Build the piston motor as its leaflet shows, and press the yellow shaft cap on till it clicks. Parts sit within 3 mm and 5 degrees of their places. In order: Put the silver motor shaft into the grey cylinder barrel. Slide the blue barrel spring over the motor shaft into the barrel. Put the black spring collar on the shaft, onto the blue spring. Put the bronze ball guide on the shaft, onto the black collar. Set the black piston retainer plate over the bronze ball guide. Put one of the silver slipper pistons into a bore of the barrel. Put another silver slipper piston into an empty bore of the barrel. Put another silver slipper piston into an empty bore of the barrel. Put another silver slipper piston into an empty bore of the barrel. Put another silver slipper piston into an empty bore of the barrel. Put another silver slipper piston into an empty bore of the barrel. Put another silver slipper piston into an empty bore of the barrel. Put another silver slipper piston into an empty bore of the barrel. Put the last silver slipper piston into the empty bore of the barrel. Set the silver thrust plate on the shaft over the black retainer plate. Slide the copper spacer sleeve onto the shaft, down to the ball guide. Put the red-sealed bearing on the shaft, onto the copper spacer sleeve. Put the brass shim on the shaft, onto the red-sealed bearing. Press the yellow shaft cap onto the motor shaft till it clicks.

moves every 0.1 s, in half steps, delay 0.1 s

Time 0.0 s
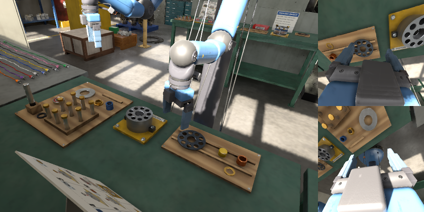C534 R427572476500600500447500585094e482538529 L518606383500600500447500585094e563556449

hold
R500504500 L500504500
R500518500e500518500 L500518500e500518500
R501530501e500534500 L500530500e500534500
R501530501e500534500 L500530500e500536500
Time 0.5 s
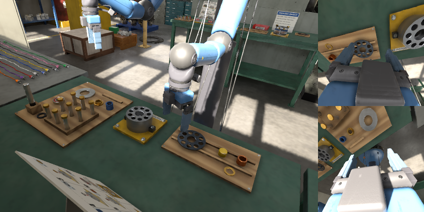C534 R427573476500600500447500585094e482540529 L518608383500600500447500585094e563557449

R499518499e500520500 L500516500e500520500
hold
hold
hold
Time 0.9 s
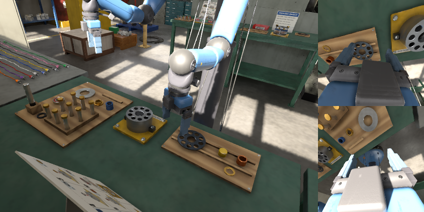C534 R427578476500600500447500585094e482545529 L518612383500600500447500585094e563562449

hold
hold
R500500500 B501499501
B504498505
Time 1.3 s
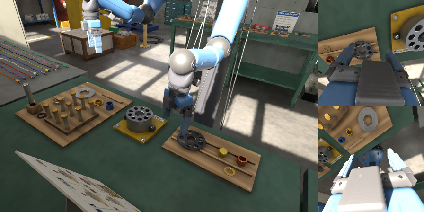C534 R427578476500600500447500585094e482545529 L518612383500600500447500585094e563562449

B508495510
B513493514
B517490519
L496502499 B521488523
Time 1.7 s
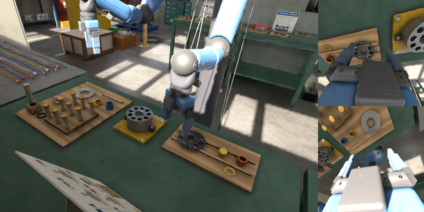C534 R426578472500600500444500583094e478545526 L519612382500600500445500583094e561562449

B524486527
B527486530
B529484533
B531483535
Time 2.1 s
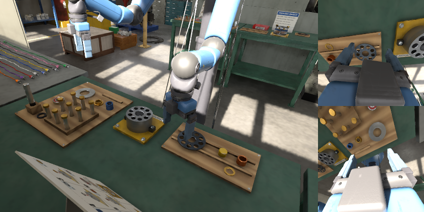C534 R419578458500600500437500578094e468545518 L520612376500600500437500578094e557562447

B532482537
B533483538
B533482538
B533482537
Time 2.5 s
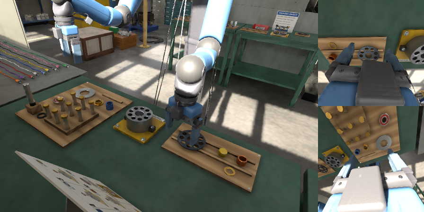C534 R413578439500600500428500570094e455545505 L522612370500600500429500570094e551562444

B532483535
B530484533
B527485531
B524486529
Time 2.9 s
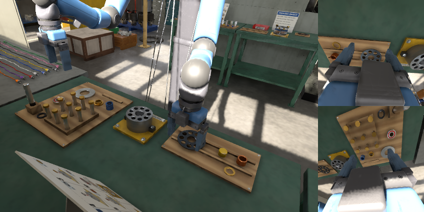C534 R409578421500600500421500562094e444544491 L525612363500600500422500562094e546562441

B521488525
B517490520
L501498501 B514493515
B510495511
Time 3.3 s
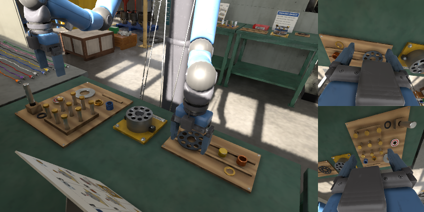C534 R407578409500600500417500556094e437544480 L527612360500600500417500556094e543562438

B505497506
hold
hold
R497486503490500505500
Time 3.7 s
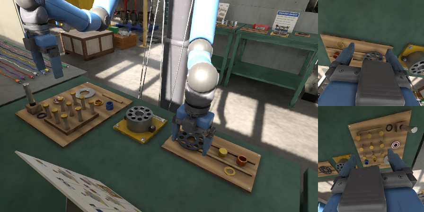C534 R407578406500600500416500555094e435544477 L528612359500600500416500555094e542562438

R489478500482500508500
R466492512
R440514526500500500500
R423532535508500497500
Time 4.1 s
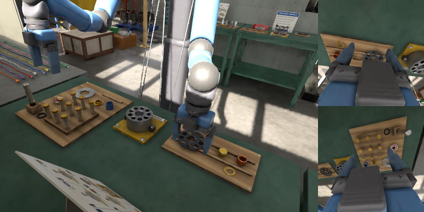C534 R403576408496600492416501555094e435547480 L529612359500600500416500555094e542562438

R416544540510500495460
R415550541508500497460
R418552541507500498460
R419550540
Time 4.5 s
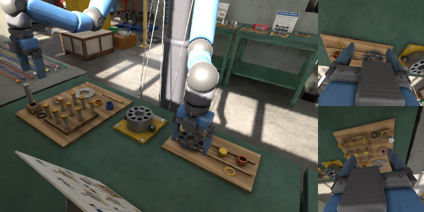C534 R384586417500600499416500555092e427547483 L528612359500600500416500555094e542562438

R423546535500500500460
R443536526500500500464
R465524517
R485512508
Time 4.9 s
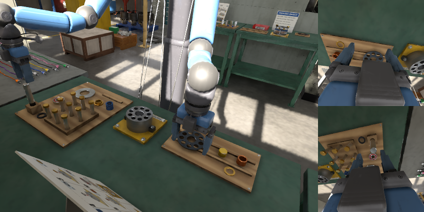C534 R370595424501600500416500555054e419545486 L528612359500600500416500555094e542562438

hold
hold
hold
hold
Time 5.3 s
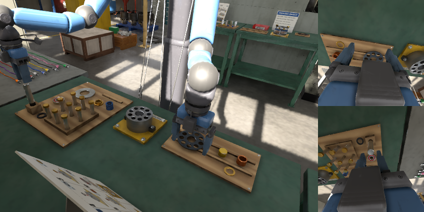C534 R369596425500600500416500555034e418545487 L528612359500600500416500555094e542562438

hold
R499512499
R496524496
R496534496
R499540499
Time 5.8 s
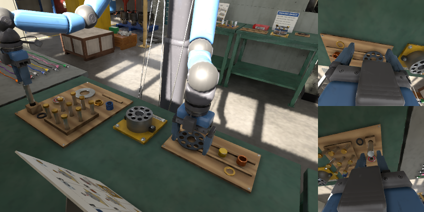C534 R368599424500600500416500555034e418544487 L528612359500600500416500555094e542562438

R500538500
R501528501
R501514501
hold
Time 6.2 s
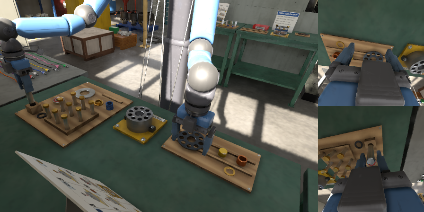C534 R368607424500600500416500555034e418544486 L528612359500600500416500555094e542562438

hold
R500500500500500500466
R500500500
hold
hold
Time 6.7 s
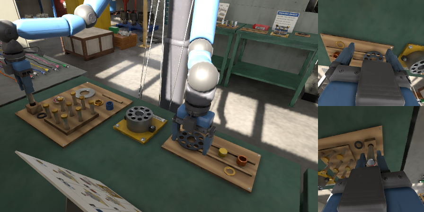C534 R368608424500600500416500555033e418544486 L528612359500600500416500555094e542562438

hold
hold
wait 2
R500482500
R500462500
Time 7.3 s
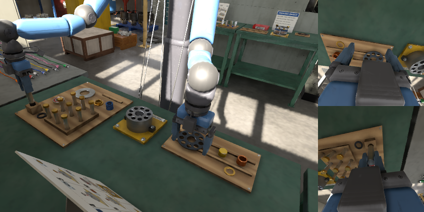C534 R368608424500600500416500555022e418544486 L528612359500600500416500555094e542562438

R500432500
R501410501
R506400500
R513408498
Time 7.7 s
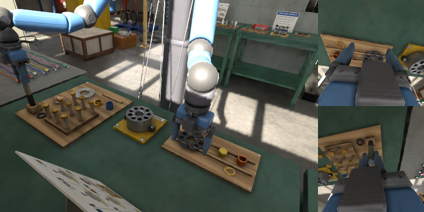C534 R368595424500600500416500555022e418544486 L528612359500600500416500555094e542562438

R538434494
R566466491499500501500
R587494489494500503500
R600510487493500504500
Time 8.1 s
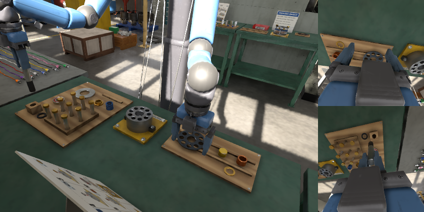C534 R376581423500600500416500555022e421545485 L528612359500600500416500555094e542562438

R606514486493500502500
R606512486493500502500
R603506487493500502500
R603502487493500502500
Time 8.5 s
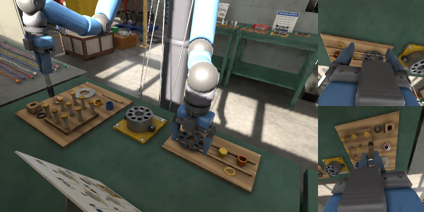C534 R399584419497600494416501555022e434554489 L528612359500600500416500555094e542562438

R604498485493500499500
R606498486493500499500
R606498486496500499500
R607500488497500497500
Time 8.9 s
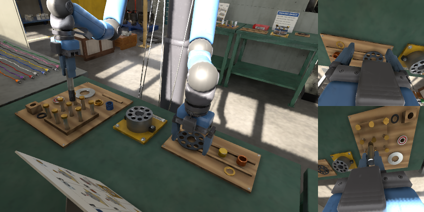C534 R421585415496599489416503555022e445558492 L528612359500600500416500555094e542562438

R607502488498500496500
R606504489501500496500
R604506488506500497500
R604508488508500497500
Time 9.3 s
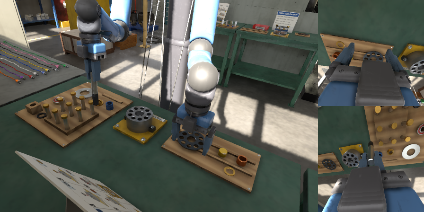C534 R445586412498599488417505555022e454559492 L528612359500600500416500555094e542562438

R606508489508500497500
R604508491508500497500
R602508491508500500500
R595508493510500501500
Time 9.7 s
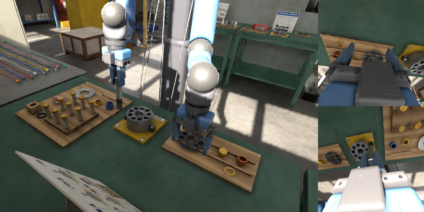C534 R468589409500600495417503555022e462557487 L528612359500600500416500555094e542562438

R571506495
R544502497
R520500499
hold
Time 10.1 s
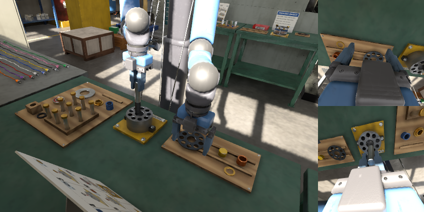C534 R484591408499600500417500555022e469553483 L528612359500600500416500555094e542562438

hold
hold
R501520501500498500500
R501542501
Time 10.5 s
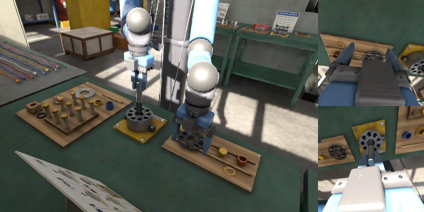C534 R484591407500600500417500555022e470553483 L528612359500600500416500555094e542562438

R500540503
R499526501
R499522501
R499524501500500500500
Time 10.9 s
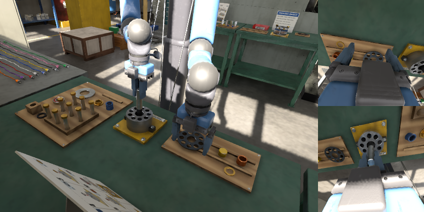C534 R485599408500600500416500555022e469554485 L528612359500600500416500555094e542562438

R500516500
R500508500
R500502500
hold
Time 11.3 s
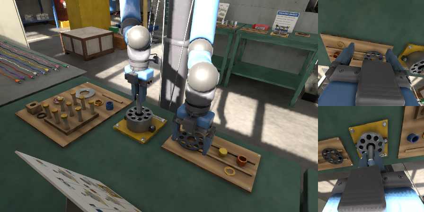C534 R485603407500600500416500555022e469555485 L528612359500600500416500555094e542562438

hold
hold
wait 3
R499494501
hold
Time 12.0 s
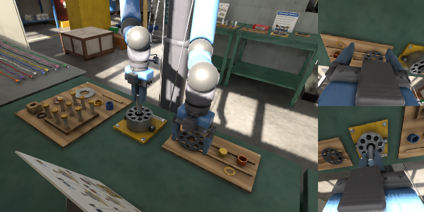C534 R485604407500600500416500555022e469555485 L528612359500600500416500555094e542562438

hold
hold
R500500500500500500510
R500500500501500501508
hold
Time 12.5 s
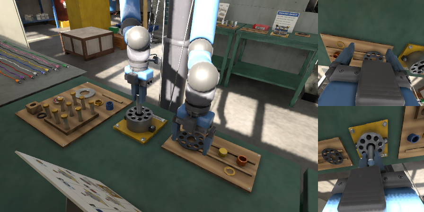C534 R485604407500600500416500555022e469555485 L528612359500600500416500555094e542562438

hold
hold
hold
hold
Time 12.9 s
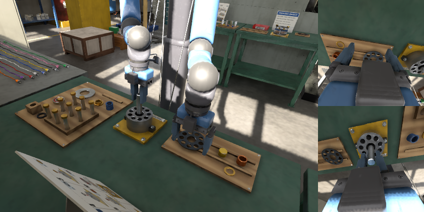C534 R485603407500600501416499555030e469554485 L528612359500600500416500555094e542562438

hold
hold
hold
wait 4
R501486501
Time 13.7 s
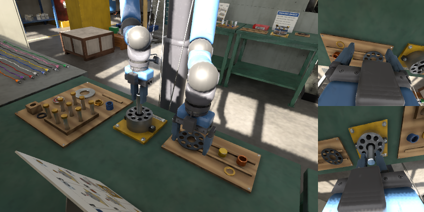C534 R485603407500600501416499555030e469554485 L528612359500600500416500555094e542562438

R500466503
R499446501
R492440506
R475462518
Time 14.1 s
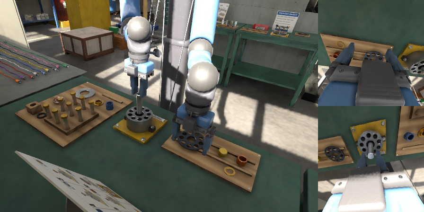C534 R484595408500600500416499555030e469554484 L528612359500600500416500555094e542562438

R457496531
R442528542500500500500
R434550548500500500516
R431560550
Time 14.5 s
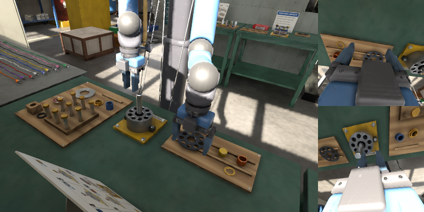C534 R476594414500600500416500555030e466558490 L528612359500600500416500555094e542562438

R432564552
R434566550500500500500
R435564549
R438562546
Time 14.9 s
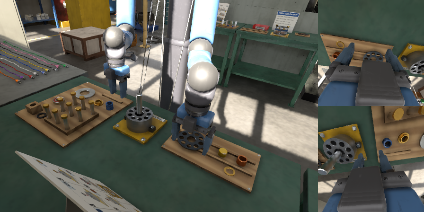C534 R460610427500600500416500555046e459565503 L528612359500600500416500555094e542562438

R442558542
R456546533
R472530521
R489514509
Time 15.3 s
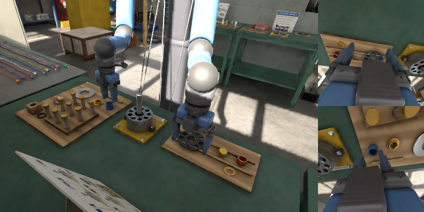C534 R449622435500600500416500555046e457568514 L528612359500600500416500555094e542562438

R497504503
R500500500
hold
hold
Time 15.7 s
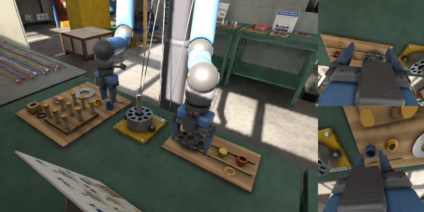C534 R448623435500600500416500555046e456569515 L528612359500600500416500555094e542562438

hold
R500508500
R500516500
R500520500
R500518500
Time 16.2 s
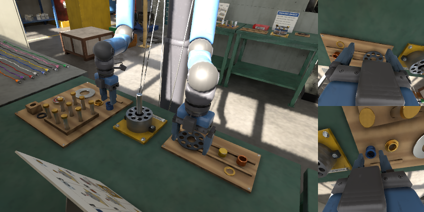C534 R448624436500600500416500555046e456569515 L528612359500600500416500555094e542562438

R501512501
hold
hold
R500498500499500499460
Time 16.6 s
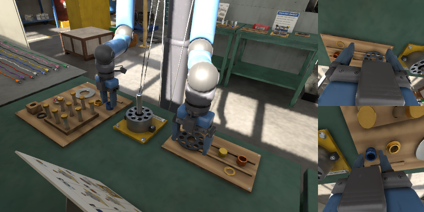C534 R448627435500600500416500555046e456569515 L528612359500600500416500555094e542562438

R500498500499500499460
R500498500500500500460
R500500500500500500460
R500500500500500500490
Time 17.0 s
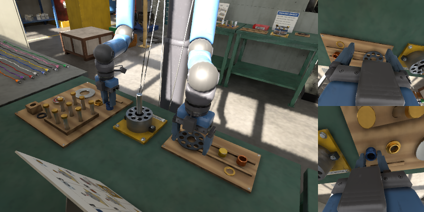C534 R448627435500600500416500555033e456569515 L528612359500600500416500555094e542562438

R500500500500500500490
R500500500500500500490
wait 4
R500486500
R501470499
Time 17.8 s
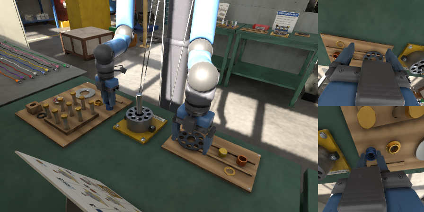C534 R448627435500600500416500555033e456569515 L528612359500600500416500555094e542562438

R514450491
R528436482
R541430470
R552430461
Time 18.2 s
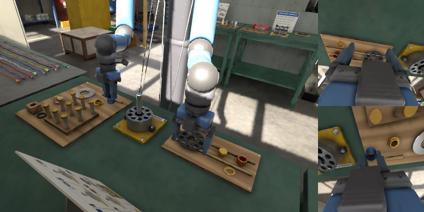C534 R451617433500600500416500555033e457568513 L528612359500600500416500555094e542562438

R559432457
R561436455500500500500
R561436455496500499500
R561436455493500499500
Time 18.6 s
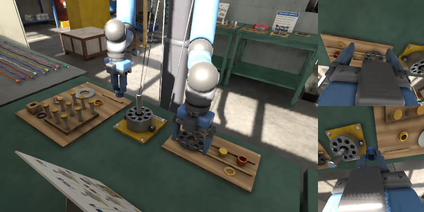C534 R465601423500600499416500555033e460564501 L528612359500600500416500555094e542562438

R562438454490500499500
R563442453489500498500
R559456457494500497500
R551476463503500500500
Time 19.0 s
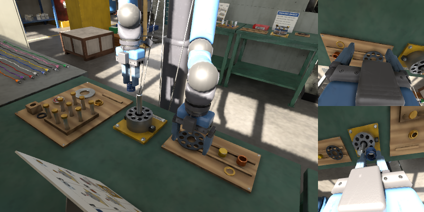C534 R478588412501600492416505555033e465559492 L528612359500600500416500555094e542562438

R535496475510500501500
R519510488510500501500
R507510498507500501500
hold
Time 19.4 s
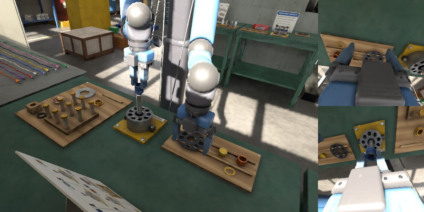C534 R485588408500600499416501555033e469553483 L528612359500600500416500555094e542562438

R499498501
hold
R500500500
R501504501501500499500
